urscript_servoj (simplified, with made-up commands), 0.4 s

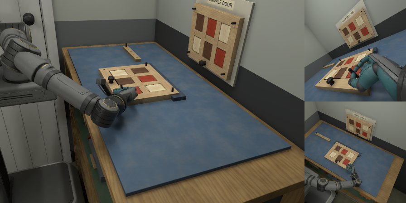R joints -90 -83 -123 54 15 92 -31, 385 -302 68, 0 97 -24, 100 0 0, 0, tips 15 29 90, 16 45 92, 5 38 54. Torso joints 523. Base. Camera 147 -1075 482, 36 79 -49, 92 -39 6
servoj([-1.5688, -1.4449, -2.1519, 0.9357, 0.2553, 1.6005, -0.5327])
rq_move(255)
set_thumb([0.015, 0.029, 0.090])
set_index([0.016, 0.045, 0.092])
set_middle([0.005, 0.038, 0.054])
set_torso([0.523])
set_base([0.000, 0.000, 0.0000])

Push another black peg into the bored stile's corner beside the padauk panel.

servoj([-1.5787, -1.4695, -2.1608, 0.9219, 0.2474, 1.5969, -0.5494])
set_thumb([0.016, 0.033, 0.088])
set_index([0.017, 0.041, 0.089])
set_middle([0.005, 0.037, 0.055])
